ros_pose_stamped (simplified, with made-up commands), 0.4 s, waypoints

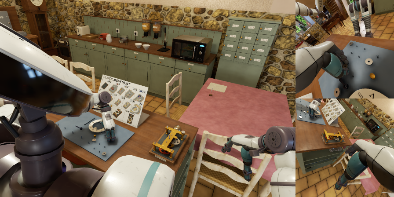R 495 -456 251, 0 0 -100, 87 50 -1, 119, tips 21 -14 152, 30 130 154, 6 130 155. L 660 232 29, -2 -3 -100, 66 75 -3, 14, tips 22 -38 153, 34 -74 155, 9 -72 155. Base. Camera -108 -245 837, 83 25 -50, 30 -95 3
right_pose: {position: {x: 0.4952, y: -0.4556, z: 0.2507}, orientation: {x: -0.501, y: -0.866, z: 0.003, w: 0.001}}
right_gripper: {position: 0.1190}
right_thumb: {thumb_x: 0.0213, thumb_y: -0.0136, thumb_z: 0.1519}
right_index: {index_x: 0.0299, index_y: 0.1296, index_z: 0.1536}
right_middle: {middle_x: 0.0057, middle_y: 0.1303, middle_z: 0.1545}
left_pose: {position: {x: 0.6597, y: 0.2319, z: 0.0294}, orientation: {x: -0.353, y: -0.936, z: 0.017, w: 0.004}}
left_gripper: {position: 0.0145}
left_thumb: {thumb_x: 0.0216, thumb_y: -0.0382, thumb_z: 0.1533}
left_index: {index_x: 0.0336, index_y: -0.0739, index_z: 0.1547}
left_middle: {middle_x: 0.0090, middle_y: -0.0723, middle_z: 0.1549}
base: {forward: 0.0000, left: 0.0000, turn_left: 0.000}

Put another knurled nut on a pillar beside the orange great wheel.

right_pose: {position: {x: 0.4954, y: -0.4556, z: 0.2509}, orientation: {x: -0.501, y: -0.866, z: 0.003, w: 0.001}}
right_thumb: {thumb_x: 0.0212, thumb_y: -0.0135, thumb_z: 0.1519}
right_index: {index_x: 0.0300, index_y: 0.1295, index_z: 0.1536}
left_pose: {position: {x: 0.6590, y: 0.2314, z: 0.0336}, orientation: {x: -0.353, y: -0.936, z: 0.018, w: 0.004}}
left_gripper: {position: 0.0005}
left_thumb: {thumb_x: 0.0227, thumb_y: -0.0517, thumb_z: 0.1493}
left_index: {index_x: 0.0329, index_y: -0.0697, index_z: 0.1530}
left_middle: {middle_x: 0.0084, middle_y: -0.0667, middle_z: 0.1521}
base: {forward: 0.0001, left: 0.0000, turn_left: 0.000}
